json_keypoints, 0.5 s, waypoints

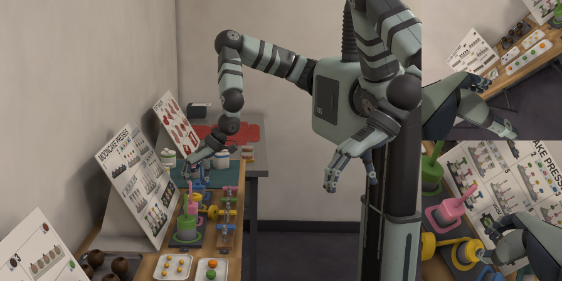R 490 -114 90, 4 -1 -100, 100 -9 4, 28, tips 13 20 105, 20 60 106, 5 60 105, -8 34 55. L 307 471 273, 0 0 -100, -100 0 0, 81, tips 13 10 103, 18 -89 104, 3 -89 105, -11 -90 102. Base. Camera 805 1329 625, -23 -94 -26, -97 25 -2
{"right": {"points": [486.0, -113.2, 209.9, 466.5, -111.8, 89.1, 513.8, -115.9, 90.8], "thumb": [12.8, 19.5, 104.7], "index": [20.3, 59.7, 105.6], "middle": [4.8, 59.6, 105.5], "ring": [-8.3, 33.7, 55.2]}, "left": {"points": [307.6, 471.6, 392.8, 257.1, 471.3, 272.8, 357.7, 471.4, 272.7], "thumb": [12.6, 10.3, 103.3], "index": [17.8, -89.0, 104.3], "middle": [3.3, -89.5, 105.3], "ring": [-10.6, -90.1, 102.1]}, "base": [0.0, 0.0, 0.000]}

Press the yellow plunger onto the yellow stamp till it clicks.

{"right": {"points": [484.9, -101.9, 231.2, 467.0, -103.2, 110.9, 505.3, -92.2, 111.7], "thumb": [12.8, 23.9, 103.5], "index": [20.0, 55.6, 104.4], "middle": [4.8, 55.5, 104.3], "ring": [-8.8, 33.8, 54.9]}, "left": {"points": [307.6, 471.6, 392.7, 257.1, 471.3, 272.8, 357.7, 471.5, 272.6]}, "base": [0.1, 0.1, 0.000]}
